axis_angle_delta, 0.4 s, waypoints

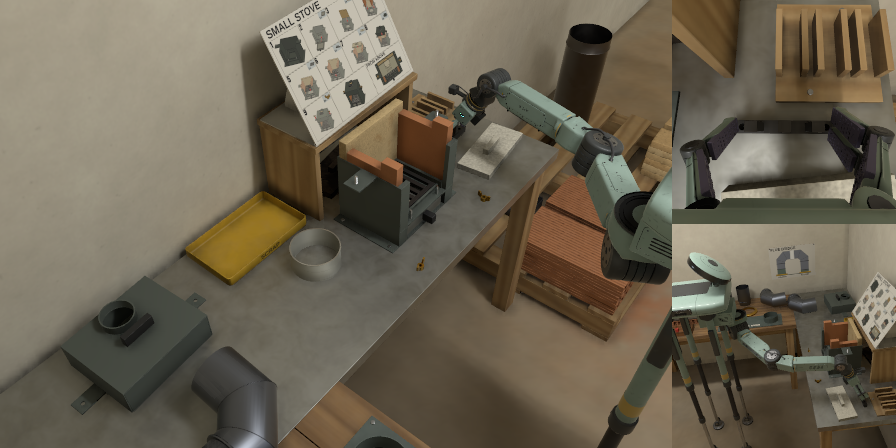R 900 -399 51, 50 0 -87, 0 -100 0, 108. Base. Camera 81 1020 1266, 48 -52 -71, -76 -65 -4

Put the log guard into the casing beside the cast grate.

position: 0.1 0.0 -0.4; rotation: -0.73 -0.09 -0.68 0.8; gripper: 7.6
